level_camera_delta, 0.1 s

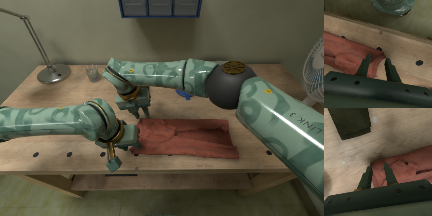R -78 451 341, 20 98 3, 98 -20 0, 31. L -103 453 210, 21 97 14, -98 22 0, 38. Base. Head 0 50. Camera 1379, 0 77 64, 100 0 0

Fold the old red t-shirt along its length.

R498505499500500501503 L500503501499500501500 B500500500
